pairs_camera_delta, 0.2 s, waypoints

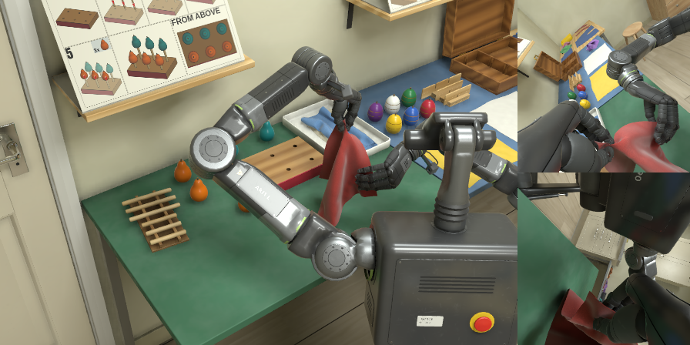R 268 29 1521, -89 29 34, -9 62 -78, 0, tips 16 41 125, 21 52 126, 4 48 126, -12 47 121, -28 48 110. L 212 -116 1467, 0 78 63, -82 36 -44, 0, tips 15 -40 123, 22 -53 126, 4 -51 124, -13 -47 122, -27 -49 109. Base. Camera 1083, 0 -78 -62

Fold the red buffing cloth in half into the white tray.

R: position x=+4 y=-2 z=-13 rotation rx=-1.2 ry=+6.0 rz=-0.3 grip=+1 thumb thumb_x=+2 thumb_y=+23 thumb_z=-9 index index_x=-1 index_y=-13 index_z=-5 middle middle_x=+1 middle_y=-7 middle_z=-4 ring ring_x=+0 ring_y=+0 ring_z=+0 little little_x=+0 little_y=+1 little_z=+0 | L: position x=-3 y=-4 z=+1 rotation rx=+0.9 ry=-0.4 rz=+0.4 thumb thumb_x=+2 thumb_y=-17 thumb_z=-7 index index_x=-2 index_y=+13 index_z=-5 middle middle_x=+0 middle_y=+4 middle_z=-2 ring ring_x=+0 ring_y=-1 ring_z=+0 little little_x=+0 little_y=+0 little_z=+0 | base forward=+0 left=+0 turn_left=+0.0
